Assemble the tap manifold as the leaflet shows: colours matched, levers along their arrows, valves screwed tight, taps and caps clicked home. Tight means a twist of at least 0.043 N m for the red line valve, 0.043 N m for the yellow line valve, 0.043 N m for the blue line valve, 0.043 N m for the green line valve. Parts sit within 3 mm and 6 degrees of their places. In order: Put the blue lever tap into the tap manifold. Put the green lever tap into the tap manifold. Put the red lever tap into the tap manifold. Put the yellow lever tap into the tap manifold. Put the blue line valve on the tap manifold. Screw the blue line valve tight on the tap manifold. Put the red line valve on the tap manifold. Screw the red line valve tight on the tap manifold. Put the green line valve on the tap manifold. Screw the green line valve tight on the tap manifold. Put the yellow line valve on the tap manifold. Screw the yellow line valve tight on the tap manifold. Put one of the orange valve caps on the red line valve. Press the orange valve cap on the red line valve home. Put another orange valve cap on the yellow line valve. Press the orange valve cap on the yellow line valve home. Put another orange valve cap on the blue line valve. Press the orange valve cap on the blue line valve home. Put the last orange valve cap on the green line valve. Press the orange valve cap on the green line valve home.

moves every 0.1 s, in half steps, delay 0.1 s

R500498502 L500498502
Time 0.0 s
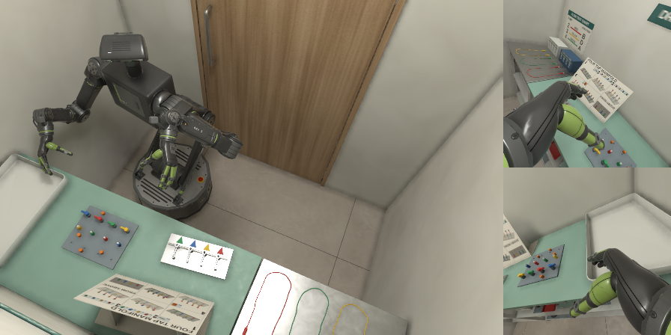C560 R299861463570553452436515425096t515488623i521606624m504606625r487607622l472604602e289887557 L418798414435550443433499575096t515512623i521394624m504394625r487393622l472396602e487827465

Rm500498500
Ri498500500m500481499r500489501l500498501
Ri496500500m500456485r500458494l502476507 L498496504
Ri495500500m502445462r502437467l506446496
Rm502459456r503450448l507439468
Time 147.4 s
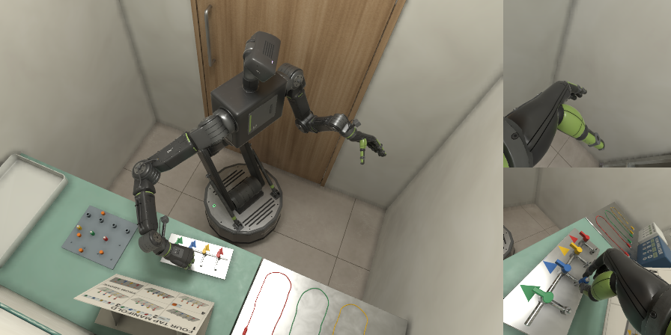C560 R444873358500600500598500479002t515534624i516558625m507544574r490541565l479539559e405826432 L645841460533549420410492458096t515512623i521394624m504394625r487393622l472396602e582873533

R500496502500534500500t501517494m500500497r500500497
R500498502500576500500m500500497r500500497l501500497
R500498504500598500500i502484494m500500497
R500498504500602500500m500500497r500500497l500500498e506558560
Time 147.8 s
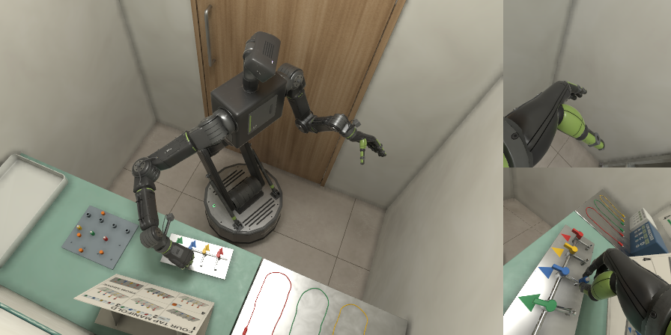C560 R444873358500600501589500454001t515535624i516558625m507544569r490541561l480539556e403829438 L645841460533549420410491458096t515512623i521394624m504394625r487393622l472396602e582873533

R500498502500602500500m500500497l500500498e521568545
R500498500498604500500
R498498500498604500500i503483493m500500497r500501498l500501498
R498498502500604500500
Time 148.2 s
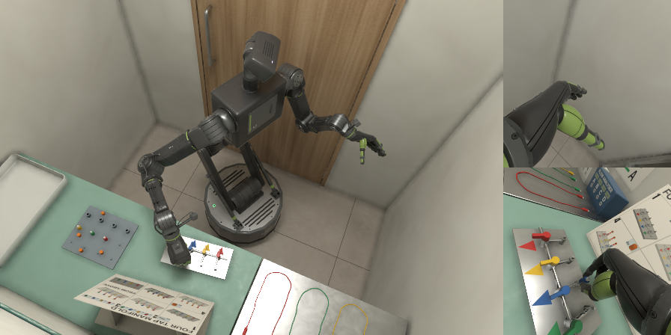C560 R444873359500600501533501406001t515535624i516559625m507544566r490540559l479539553e405840448 L645841460533549420410492458096t515512623i521394624m504394625r487393622l472396602e582873533

R498498502500602500500
R498496500500598500500t503516495i503484494m500501498r499501499l500501499e522506449
R496496502498572502500
R496496502498536502500t506517495i502484494r499501499l500501499
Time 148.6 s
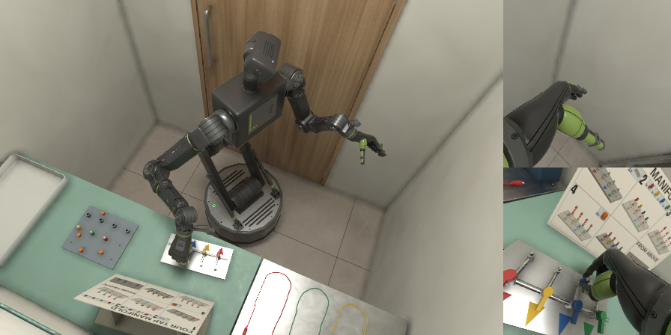C560 R444873358501600501460501408001t512535624i516558625m507544564r490541557l479541552e410844442 L645841460533549420410491458096t515512623i521394624m504394625r487393622l472396602e582873533

R498496504500512500500
R498496504502504500500t508518494r500501499
hold
hold
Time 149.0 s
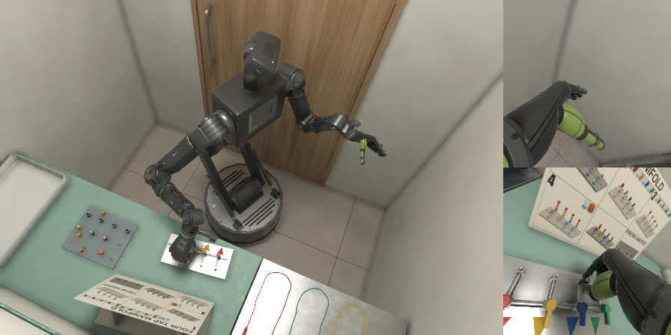C560 R444873358500600500446500416002t511535624i516557625m507545562r490542556l478542551e412844438 L645841460533549420410492458096t515512623i521394624m504394625r487393622l472396602e582873533

R498496504500520500500
R498496504498540500500
R498496504500534500500e511498474
R498496504500516500500t509518494i503486495
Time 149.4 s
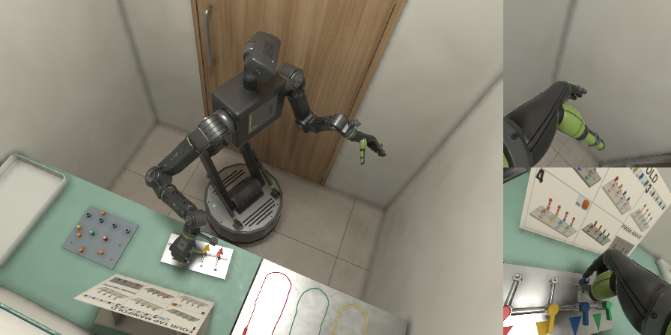C560 R444873358500600500437500422002t512535624i516557625m507545562r490543556l478542551e414845435 L645841460533549420410492458096t515512623i521394624m504394625r487393622l472396602e582873533

R500496502500506500500
R500498502
hold
Rt507517494i500487495
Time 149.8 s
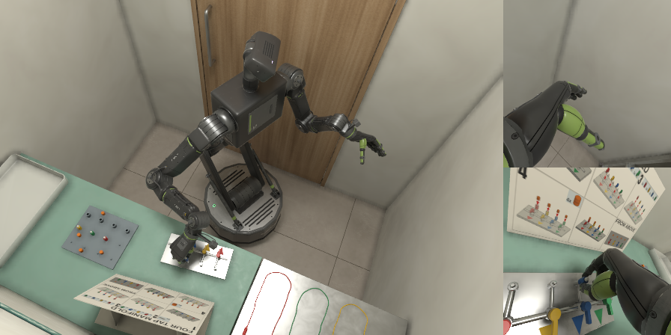C560 R443873359499600500428499430002t513534624i518557625m507545562r490543556l478542551e414844434 L645841460533549419410492458096t515512623i521394624m504394625r487393622l472396602e582874533

Rt508519493i501486494
hold
Rt509519493i502486495
hold
R502496500t504510498i500493498
R502496500502500502500t500499500i501500500
R502496500504500502500t500498500i500502500
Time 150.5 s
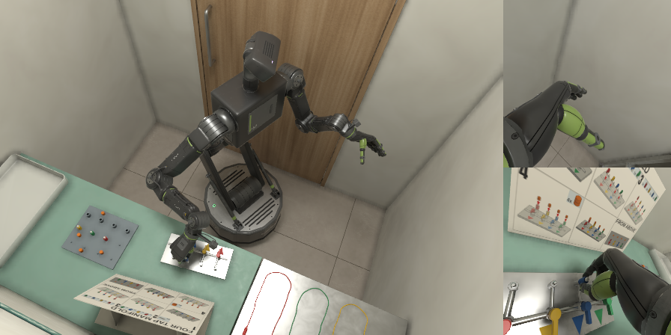C560 R443873359499600500429500430002t513534625i516558625m507545562r490543556l478542551e414844433 L645841460533549420410492458096t515512623i521394624m504394625r487393622l472396602e582874533

Rt501496500i500504500
R502498502500476500500t502493500i500508500m500500502r500499502l500499501
R502500502500434498500t502493500i499507500m500497504r500497503l501497503
R500500504502406498500t502497500m499500507r500498506l501498505
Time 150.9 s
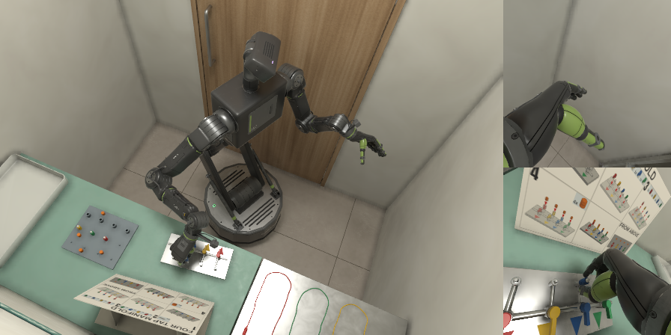C560 R444873358499600502439501421011t514528625i517564625m507545563r490542557l478541551e413843434 L645841460533549420410491458096t515512623i521394624m504394625r487393622l472396602e582874533

R500496506500396498500t501500500m499500506r500499504
R500496504498396498500m500500503r500500503l500500502e466476551
R500498502498398498500i499500500m500500502r500500502l500500502
R500496500500400498500m500500502r500500502
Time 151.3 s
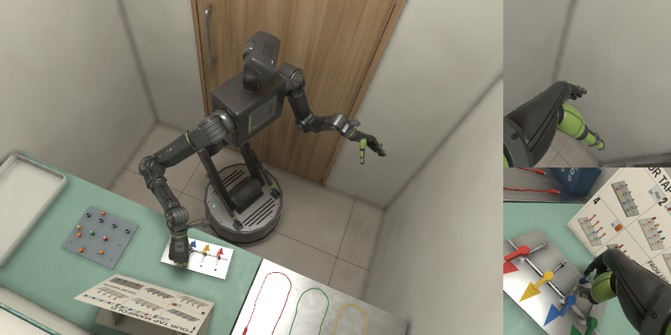C560 R444873359499600502509502400014t515527625i516567625m506543570r490540562l479539556e406841446 L645841460533549419410492458096t515512623i521394624m504394625r487393622l472396602e582874533

R500496500500402498500m500500502r500500502
R502496500498422498500m500500502r500500502l500500502
R502496502498454498500m500500502r500500502
R502496502498480500500m500500502r500500502
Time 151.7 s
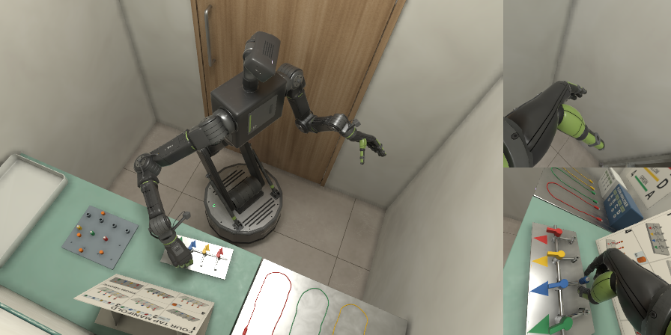C560 R444873358500600501566501425014t515527625i515567625m506543572r490540564l478539558e403834445 L645841460533549420410492458096t515512623i521394624m504394625r487393622l472396602e582874533

R500496502500494500500m500500502l501500501
hold
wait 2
R502498502t500506500i500495500
hold
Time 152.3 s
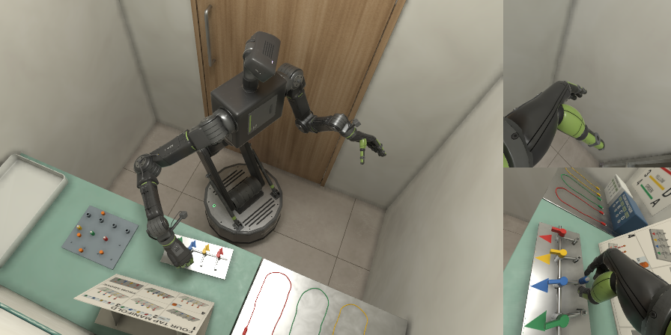C560 R443873358500600501569501428014t515527625i515567625m506543574r490540566l479539560e403834444 L645841460533549420410492458096t515512623i521394624m504394625r487393622l472396602e582874533

Rt500506500i500494500
Rt500505500i501494500
Rt500505500i501494500
Rt500501500i501494500
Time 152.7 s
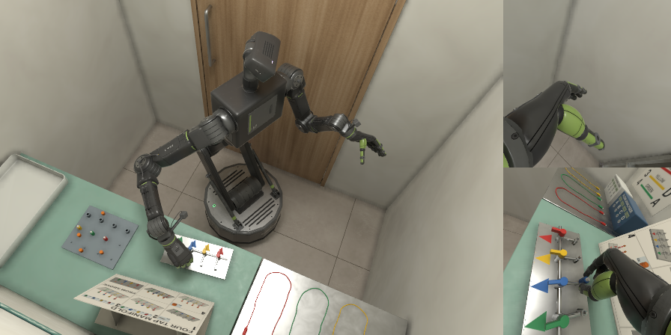C560 R444873358500600501569501428004t515533625i515561626m506543574r490540566l479539560e403834444 L645841460533549420410492458096t515512623i521394624m504394625r487393622l472396602e582874533

Rt501506498i501494498
Rt501513495i502488495m500500497r500500497l500500498
Rt502519493i503483493
Rm500500497r500500497l501500497
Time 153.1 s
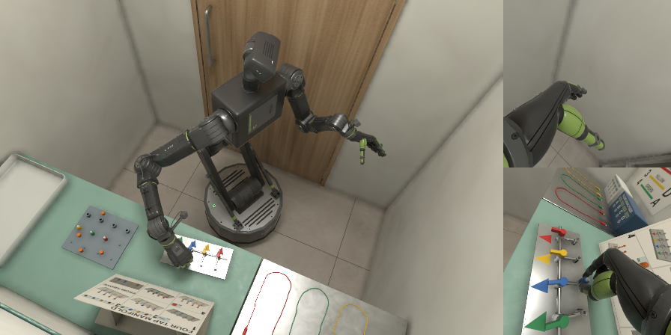C560 R444873358500600501569501428001t515534624i516558625m506543573r490540565l479539558e403834444 L645841460533549420410492458096t515512623i521394624m504394625r487393622l472396602e582874533

R502496502500510500500m500500497r500500497l501501497
R500496502500532500500m500500497r500500497
R500498502500548500500m500500497r500500497l500500498
R500498502498550500500m500500497r500500497l500500498
